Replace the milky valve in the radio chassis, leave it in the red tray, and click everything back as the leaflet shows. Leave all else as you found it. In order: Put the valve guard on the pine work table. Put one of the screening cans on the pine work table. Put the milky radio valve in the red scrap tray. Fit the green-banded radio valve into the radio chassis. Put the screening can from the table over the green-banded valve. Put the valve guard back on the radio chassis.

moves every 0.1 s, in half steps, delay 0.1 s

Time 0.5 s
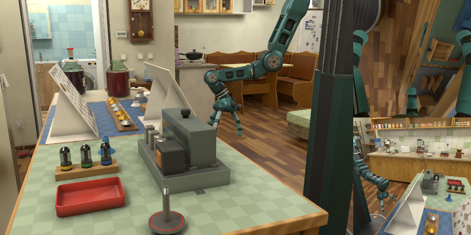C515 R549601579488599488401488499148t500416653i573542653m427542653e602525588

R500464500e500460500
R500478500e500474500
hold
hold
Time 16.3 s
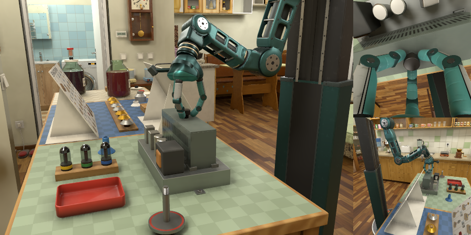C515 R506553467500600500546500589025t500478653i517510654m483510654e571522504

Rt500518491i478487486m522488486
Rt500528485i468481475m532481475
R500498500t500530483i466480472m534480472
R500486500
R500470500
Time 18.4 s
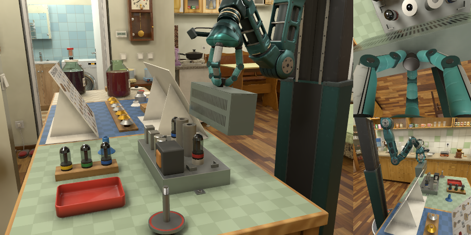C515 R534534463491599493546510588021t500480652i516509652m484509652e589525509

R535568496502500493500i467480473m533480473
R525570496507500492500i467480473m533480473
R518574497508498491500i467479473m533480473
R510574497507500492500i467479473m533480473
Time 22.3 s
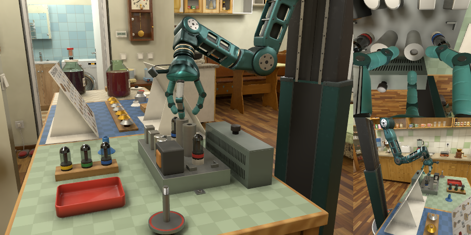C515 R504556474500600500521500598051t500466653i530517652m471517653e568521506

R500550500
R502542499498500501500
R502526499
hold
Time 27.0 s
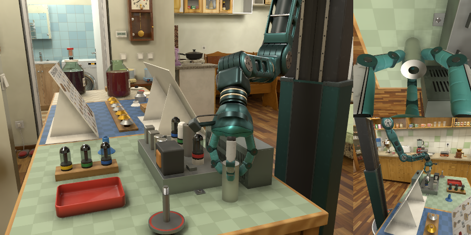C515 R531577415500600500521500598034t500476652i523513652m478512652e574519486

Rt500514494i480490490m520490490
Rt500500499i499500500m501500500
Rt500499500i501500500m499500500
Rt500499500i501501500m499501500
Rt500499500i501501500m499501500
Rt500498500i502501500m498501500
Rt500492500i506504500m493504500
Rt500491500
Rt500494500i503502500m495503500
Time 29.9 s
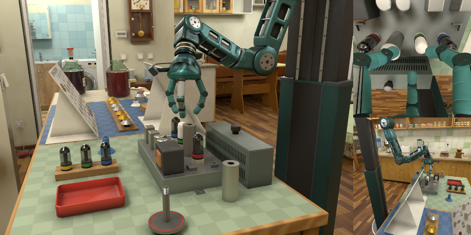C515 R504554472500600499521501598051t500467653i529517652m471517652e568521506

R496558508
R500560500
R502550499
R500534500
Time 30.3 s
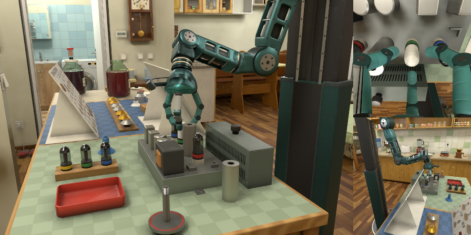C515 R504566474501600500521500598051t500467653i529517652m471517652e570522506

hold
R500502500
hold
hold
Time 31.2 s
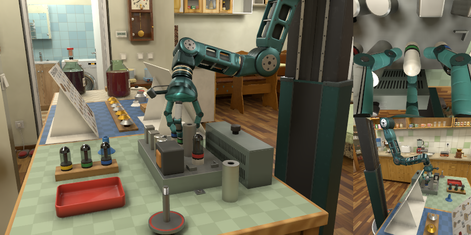C515 R504569474500600500521500598041t500473653i526515652m474515652e571522507

Rt500506500i496498500m504498500
Rt500506500i496498500m504498500
Rt500506500i496498500m504498500
Rt500500499i496498500m504498500
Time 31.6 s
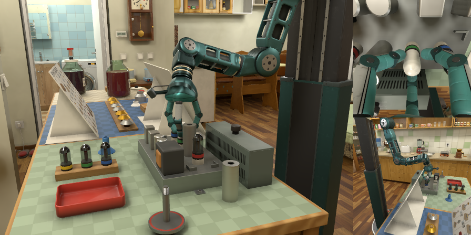C515 R504569474500600500521500598030t500480653i521512652m479512652e571522507

Ri496498500m504498500
Rt500499499i496498500m504497500
Ri496498500m500500499
Rt500508497i491495496m510494495
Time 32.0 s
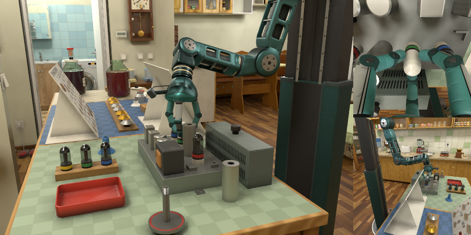C515 R504569474500600500521500598026t500479652i518510653m481511653e571522507

Rt500517493i481489489m520489489
Rt500519491i479488486m523487487
R500500500
R500492500
R500478500
R500456500t500518490i478487486m522487486
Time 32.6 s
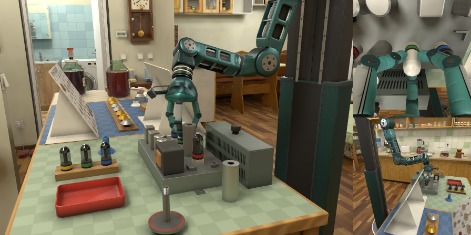C515 R504569474500600500521500598022t500481652i516509652m483510652e570522507

R500440500t500517491i480488487m521488487
R492430493
R480426480
R462428464501498504500
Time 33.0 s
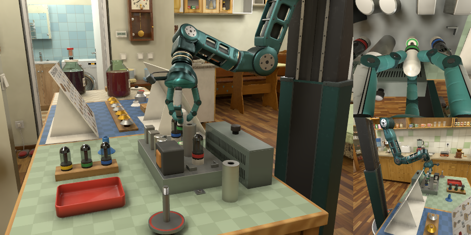C515 R503555473500600500521500598022t500481652i516509652m483510652e565520505

R448436449503492510500i480489488
R439444441505488516500
R436452436504484522500
R437460435505484526500t500518490i479488486m522487486
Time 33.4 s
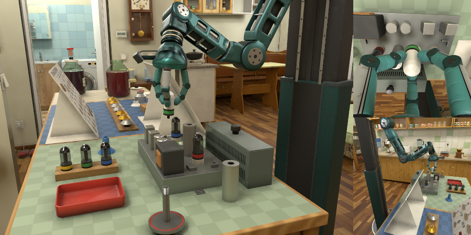C515 R491542462491600502515499599022t500481652i516509652m483510652e553514497

R437464435505482529500
R440468438506482531500t500521489i476486484m525485484
R439470441506480531500t500523487i473485481m528484481
R441472442506480531500t500524487i472484480m529483480
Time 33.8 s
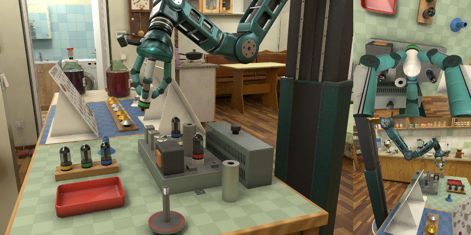C515 R477535448470595504502497600022t500481651i516509651m483510652e547508489

R441472442505482529500
R441474439505482529500
R438472439506480531500
R436470436506480531500
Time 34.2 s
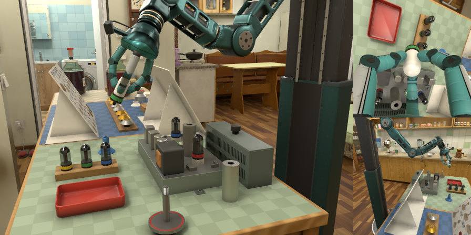C515 R463529435450586502489491599021t500481651i516509651m483510652e542502482

R435468434506482528500
R436468436504484525500
R439468441503488520500
R451472452503492513500
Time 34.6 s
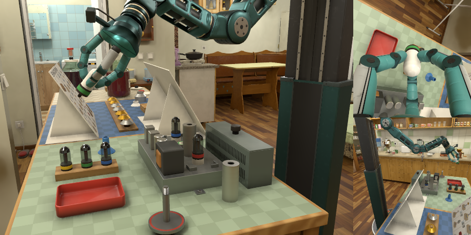C515 R449522422434575499479484596021t500481651i516509651m483510652e536491474

R464478467
R482488483498498501500
R494494495
Rt500522488i475486483m526485482
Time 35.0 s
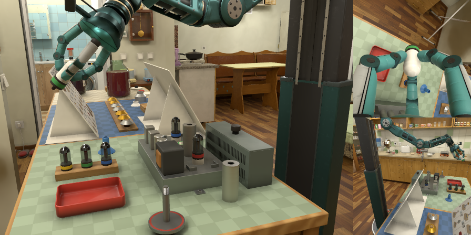C515 R442518415431572497477482596021t500481651i516509651m483510652e532483470

Rt500517492i480489488m520488488
hold
Ri480489488
hold
R500506500
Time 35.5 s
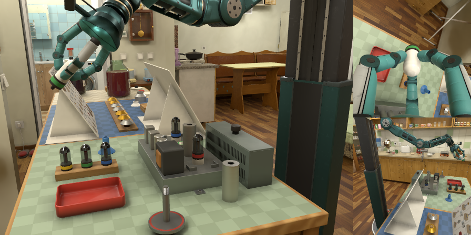C515 R442518415431572497477482596022t500481652i516509651m483510652e532483470

R500514500e500516500
R500524500e500528500
R500532500e500538500
R499540498e500542500
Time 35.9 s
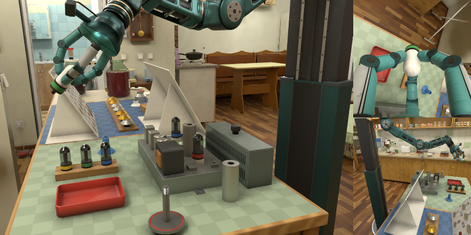C515 R442522415431572497477482596022t500481652i516509651m483510652e532488470

R500552500e503548500
R500558500e503548500
R500554500e503548500
R500546500e501546502
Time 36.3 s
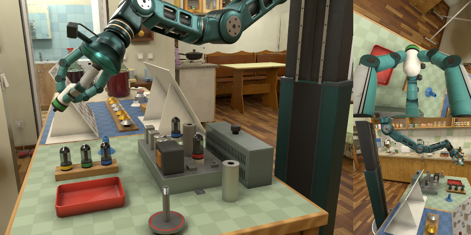C515 R442533415431572497477482596022t500481652i516509651m483510652e532499471

R500544500e501546502
R500544500e501546502
R500544500e501546502
R500544500e500546500
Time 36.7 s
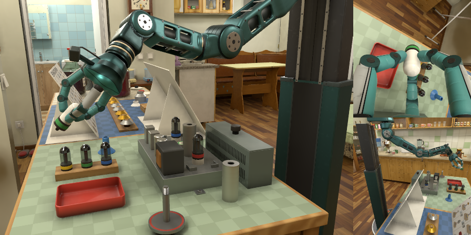C515 R442543415431572497477482596022t500481652i516509651m483510652e532509471

R500544500e500546500
R500544500e500546500
R500546500e501546502
R500544500e501546502
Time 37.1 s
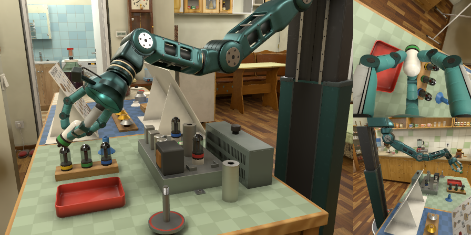C515 R442553415431572497477482596022t500481652i516509651m483510652e532518471

R500546500e501546502
R500544500e501546502
R500544500e500546500
R500544500e501546502
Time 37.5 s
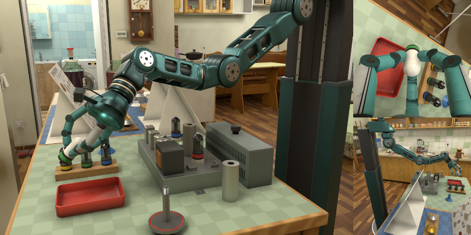C515 R442563415431572497477482596022t500481652i516509651m483510652e532528471

R500544500e501546502
R500542500e500546500
R500536500e500544500
R500526500e500536500
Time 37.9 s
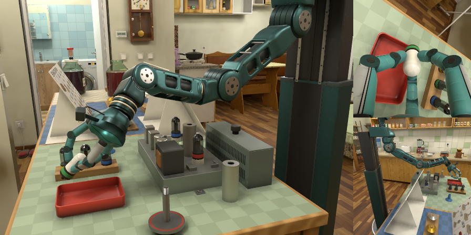C515 R442572415431572497477482596022t500481652i516509651m483510652e532538470

R500514500e501520502
hold
hold
hold
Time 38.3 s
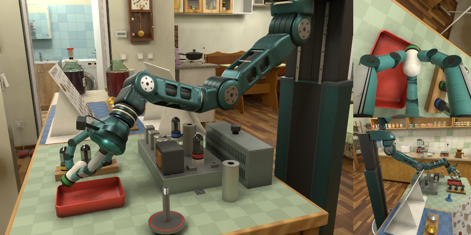C515 R442575415431572497477482596022t500481652i516509651m483510652e532541470

hold
R501518502
R501532502
R501536502t500518491m520487489
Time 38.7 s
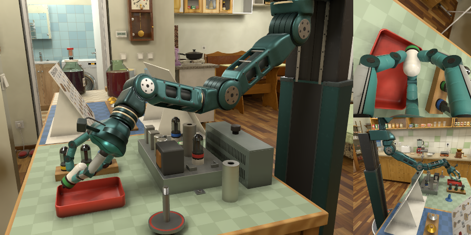C515 R442578415431572497477482596022t500481652i516509651m483510652e532541471

R501532502501498502500m520487489
R502528503
R504522502i481489489m520487488
R503512500
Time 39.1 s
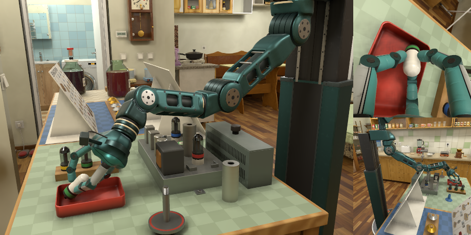C515 R442584416430572497477481595022t500481652i516509651m483510652e533543471

R502506499
Rt500520489i478488486m523485485
Rt500523487i475486483m526484482
Rt500518491i479488488m521487487
R503506500t500506498i493496497m507495497
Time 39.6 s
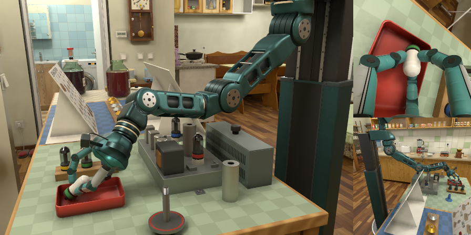C515 R443584416430571497477482595022t500481651i516509651m483510652e533543471

R506508501t500499500i501500500m499500500
R507510500t500498500m499501500
R507510500t500498500i501501500m498501500
R504508499t500498500i501501500m498501500
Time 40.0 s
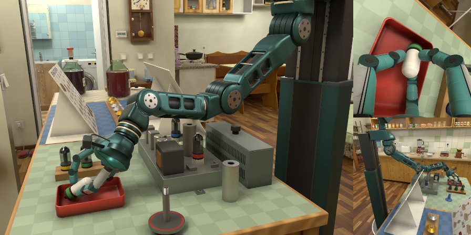C515 R444585416430572497477482595027t500478652i518511652m481511652e534545472

R504506499t500495500i505503500m495503500
R504502499t500491500i508505500m494504500
R503494500t500493500
R503476500i504502501
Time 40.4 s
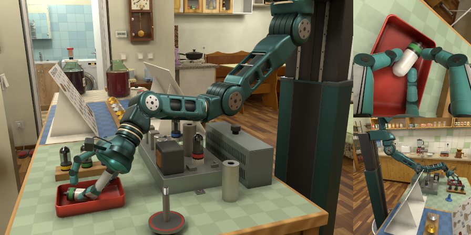C515 R445586416431572497477482595041t500470652i525514652m475514652e535545472

R504458502
R506446501499502498500
R505444504498504497500
R501448512494512495500
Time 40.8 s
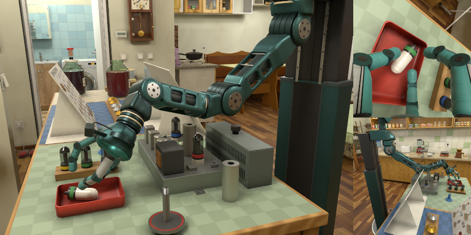C515 R446575416431572497478483596044t500470652i526515653m474515653e534545471

R493458523490520490500
R490468533488526484500
R488474540487528483500
R486480538485528484500
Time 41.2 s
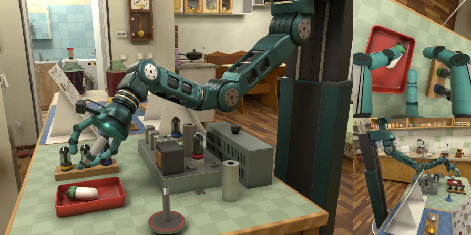C515 R444568423439579502494493600044t500470652i526515653m474515653e531542473

R488484537485528484500
R490488536487530483500
R488488534487530483500
R490490536484528482500
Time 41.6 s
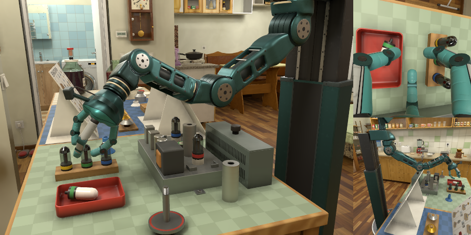C515 R442565430450587505515503599044t500470652i526515653m474515653e528538475

R490490536485528484500
R490492536485528484500
R488494534487528483500
R488494537487530483500
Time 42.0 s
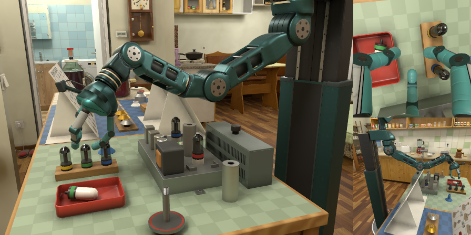C515 R440564438463593504536511593044t500470652i526515653m474515653e524535479

R488494537485530484500
R489496541485528484500
R487494543485528484500
R487498545485528484500
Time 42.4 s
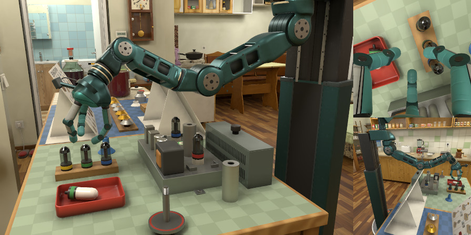C515 R438563447475597500557514581044t500470652i526515653m474515653e520532483

R487500545486526485500
R489506541490520487500
R492508532493514490500
R495506516496508495500
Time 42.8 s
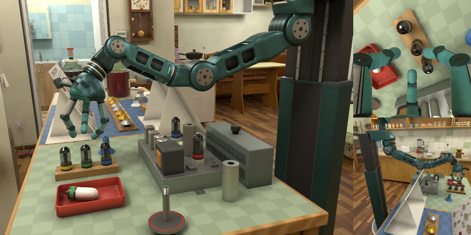C515 R436564455485599495570514570044t500470652i526515653m474515653e517529489

hold
hold
R502500499
R502504499t500502500i499499500m501499500
